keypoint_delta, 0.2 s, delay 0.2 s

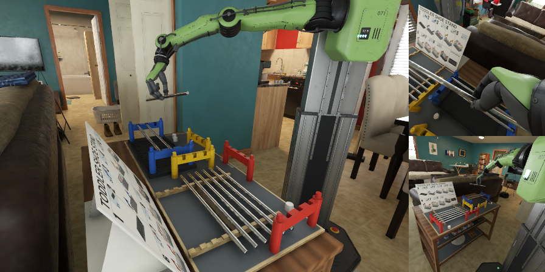R -170 154 910, 36 93 -4, -75 26 -61, 7, tips 14 34 126, 20 56 126, 6 57 126, -10 40 66. Base. Camera 441, 1 34 94, 100 -3 0

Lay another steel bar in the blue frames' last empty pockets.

R500500492495501497506498505t499513496i500494498m500493497r500500500 B480500485
